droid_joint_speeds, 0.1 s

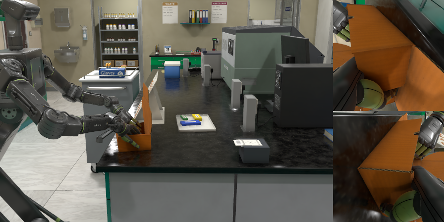R joints 51 36 -74 89 68 -29 -68, 550 -65 26, 66 8 -75, -13 99 -2, 4, tips 15 36 124, 21 55 123, 4 55 124, -12 55 120, -27 55 109. L joints 29 41 -47 95 57 -34 -73, 546 158 19, 72 5 -69, -3 100 4, 0, tips 15 -44 123, 16 -56 125, 3 -53 125, -12 -51 122, -28 -52 109. Torso joints 443. Base. Camera 569 -1659 600, 8 97 -25, 100 -8 -1

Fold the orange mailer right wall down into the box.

[-0.04, -0.03, -0.03, -0.10, 0.06, 0.08, -0.11, 1.00, -0.010, -0.060, 0.050, 0.001, 0.034, 0.024, -0.003, 0.020, 0.010, 0.000, 0.000, 0.000, 0.000, 0.000, 0.000, 0.00, 0.00, 0.00, -0.01, 0.01, 0.00, -0.01, 1.00, 0.000, 0.000, 0.000, 0.000, 0.000, 0.000, 0.000, 0.000, 0.000, 0.000, 0.000, 0.000, 0.000, 0.000, 0.000, 0.000, 0.000, 0.000, 0.00]
